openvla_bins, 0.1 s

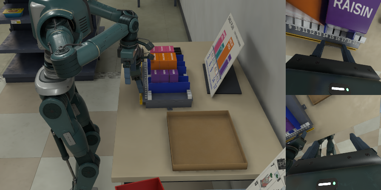R -48 -82 1499, 3 86 51, -17 51 -84, 102. L -10 -37 1792, 24 83 50, 3 51 -86, 54. Base. Camera 1797, -3 -86 -51

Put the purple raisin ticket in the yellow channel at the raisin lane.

128 128 128 128 128 128 236 128 128 128 128 128 129 147 128 128 128
